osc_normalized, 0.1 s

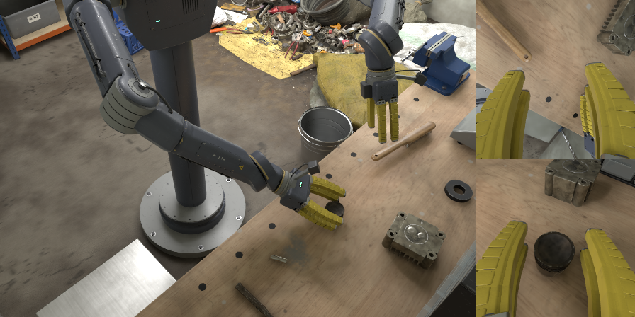R 785 101 922, 63 66 -41, 72 -70 0, 68. L 704 290 1040, 37 0 -93, 82 -47 33, 71. Camera 1182 -435 1824, -57 34 -75, 51 86 0

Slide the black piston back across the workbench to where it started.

[0.000, 0.000, 0.000, 0.000, 0.000, 0.000, 0.18, 0.000, 0.000, 0.000, 0.000, 0.000, 0.000, -0.28]
